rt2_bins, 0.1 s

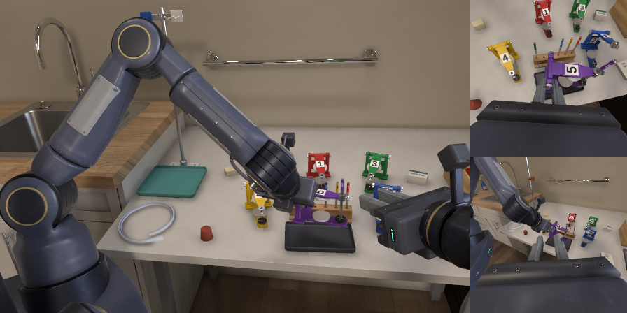R 507 -190 282, 16 95 -28, 99 -15 4, 22. L 551 63 124, 54 39 -74, 59 -81 0, 11. Camera 111 -533 615, 40 80 -45, 88 -47 -7

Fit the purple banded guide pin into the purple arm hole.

0 128 128 128 128 128 128 205 128 128 125 128 127 134 255
